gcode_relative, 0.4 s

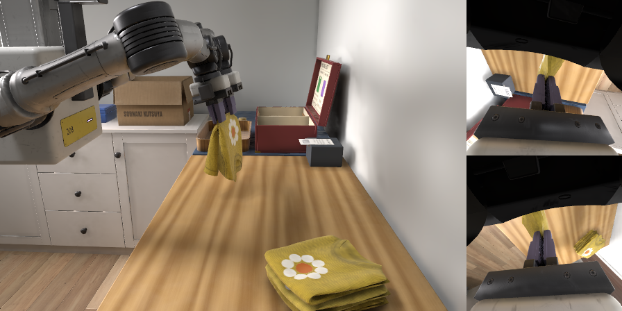R 468 -7 229, 25 -7 -97, 94 -24 26, 4. L 494 96 229, 25 -6 -97, -94 24 -26, 4. Base. Camera 544 -952 427, -4 95 -31, 100 4 -1

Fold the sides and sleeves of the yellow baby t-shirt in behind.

T1 G91 G1 X0.0 Y0.0 Z0.0 A0.0 B0.0 C0.0 S0.0
T2 G91 G1 X0.0 Y0.0 Z0.0 A0.0 B0.0 C0.0 S0.0
M100 (base) -4.8 -108.3 2.1
